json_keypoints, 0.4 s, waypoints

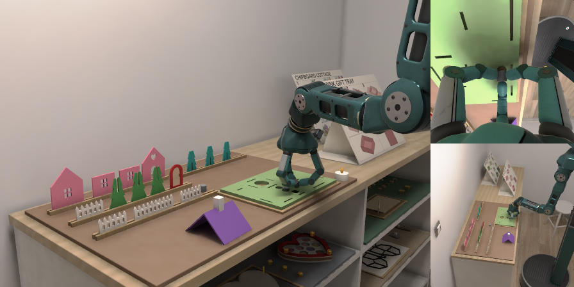R 447 -62 839, 0 0 -100, -93 36 0, 17, tips 0 -18 136, 14 8 136, -14 8 135. Base. Camera -281 689 1193, 80 -55 -23, -57 -82 -1
{"arm": {"points": [446.6, -61.7, 959.3, 464.1, -68.4, 839.3, 429.5, -54.8, 839.2], "thumb": [0.0, -18.3, 135.9], "index": [14.0, 8.1, 135.7], "middle": [-14.0, 8.1, 135.4]}, "base": [0.0, 0.0, 0.000]}

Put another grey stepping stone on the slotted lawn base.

{"arm": {"points": [450.1, -77.3, 959.3, 460.6, -72.1, 839.3, 440.5, -62.5, 840.1], "thumb": [0.0, -15.7, 134.1], "index": [10.5, 5.4, 133.0], "middle": [-10.4, 6.3, 132.9]}}
